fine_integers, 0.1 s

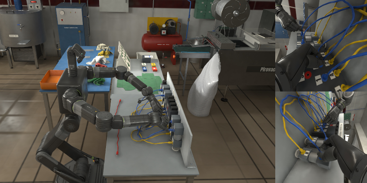R 661 -291 175, 66 0 -76, -2 100 -2, 0, tips 16 40 123, 17 57 124, 7 45 64, -10 42 57, -22 42 51. L 660 -27 110, 65 0 -76, 3 100 2, 0, tips 15 -40 126, 16 -55 126, 6 -43 66, -10 -40 59, -21 -40 53. Base. Camera 370 -1594 1181, 5 88 -48, 100 -5 3
66067,-29071,17500,-352,24266,-191,0,1598,3981,12325,1671,5669,12403,686,4482,6359,-1023,4158,5651,-2178,4152,5102,66009,-2706,10953,476,24334,164,0,1519,-3960,12563,1602,-5507,12622,634,-4346,6617,-963,-4009,5875,-2109,-4016,5343,0,0,0

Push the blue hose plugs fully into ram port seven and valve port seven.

67595,-29270,17930,-817,24051,-487,0,1598,4681,12125,1671,5069,12204,586,4482,6359,-1023,4340,5576,-2144,4176,5067,67754,-2382,11406,910,24120,379,16,1700,-6210,11685,1998,-3427,11740,634,-4346,6317,-969,-4106,5727,-2080,-4040,5201,-64,6,-6
